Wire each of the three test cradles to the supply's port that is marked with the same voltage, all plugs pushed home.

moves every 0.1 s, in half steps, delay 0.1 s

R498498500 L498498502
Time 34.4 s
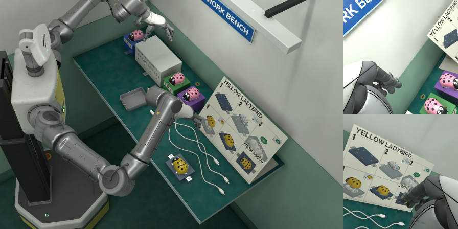C553 R529838489500600500598500518104t509490633i525612635m507613635r489613631e468821413 L500823599500600500402500482104t509510633i525388635m506387635r489387631e429804665

Li499500500m500502500
Li497500500m499521498r499511501
Li494500500m498547484r499545493
Li493500500m500557458r500563468
Lm501539455r501551444
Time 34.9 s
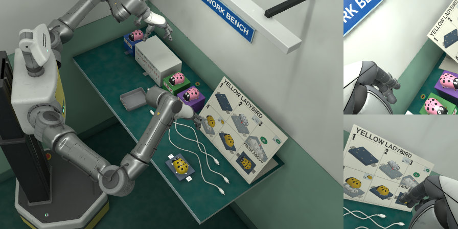C553 R529838489500600500598500518104t509490633i525612635m507613635r489613631e468821413 L500823599500600500402500482082t509510633i519388634m505438616r487435621e429804665

Lm502516469r502522451
Lr501504475
Lm500501493r500500492
Lm500500495r500500498
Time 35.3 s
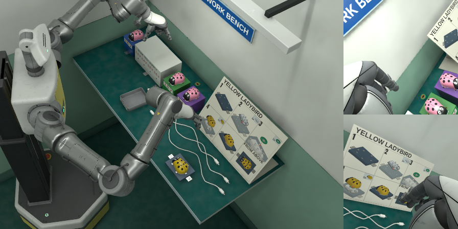C553 R529838489500600500598500518104t509490633i525612635m507613635r489613631e468821413 L500823599500600500402500482073t509510633i517389635m507453584r489457572e429804665

Ri499500500m500498500
Ri497500500m499479498r500489501
Ri494500500m498453484r499455493
Ri493500499m500443458r499437468
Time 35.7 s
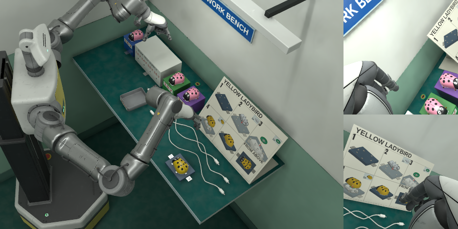C553 R529838489500600500598500518093t509490633i521612635m505586631r488594632e468821413 L500823599500600500402500482073t509510633i517389635m507453580r489457571e429804665

Rm501461455r500449443
Rm502484469r500478451
Rr501496479
Rm500499493r501500494
